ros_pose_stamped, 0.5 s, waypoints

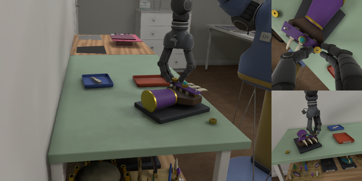R 717 -22 922, 0 0 -100, 53 -85 0, 23, tips 0 -23 176, 15 22 178, -15 22 179. Camera 1366 749 1225, -49 -80 -34, -86 51 3
pose: {position: {x: 0.7175, y: -0.0220, z: 0.9221}, orientation: {x: -0.962, y: -0.274, z: 0.000, w: 0.002}}
gripper: {position: 0.0227}
thumb: {thumb_x: 0.0000, thumb_y: -0.0232, thumb_z: 0.1764}
index: {index_x: 0.0152, index_y: 0.0224, index_z: 0.1780}
middle: {middle_x: -0.0152, middle_y: 0.0217, middle_z: 0.1788}

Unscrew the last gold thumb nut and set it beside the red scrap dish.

pose: {position: {x: 0.7197, y: -0.0216, z: 0.9229}, orientation: {x: -0.976, y: 0.218, z: 0.003, w: -0.002}}
gripper: {position: 0.0240}
thumb: {thumb_x: 0.0000, thumb_y: -0.0230, thumb_z: 0.1764}
index: {index_x: 0.0152, index_y: 0.0222, index_z: 0.1779}
middle: {middle_x: -0.0152, middle_y: 0.0227, middle_z: 0.1778}
